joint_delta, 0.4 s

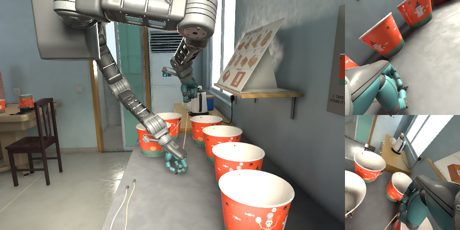R joints 82 22 -107 104 46 -45 53, 466 73 267, 1 0 -100, 66 75 1, 0, tips 18 38 105, 19 55 108, 7 45 63, -10 43 56. L joints 22 13 -80 80 -3 -44 47, 355 -87 2, 0 1 -100, -78 63 1, 2, tips 18 -34 105, 19 -59 107, 7 -43 73, -10 -40 65. Torso joints 555. Base. Camera 101 -957 453, 26 94 -21, 96 -27 -2

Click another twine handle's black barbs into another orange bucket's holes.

R499500500500499501500500t502516491i504481484r500500500 L511490491469508521503503t499502501i499497501m499500501r500500501 B500500500
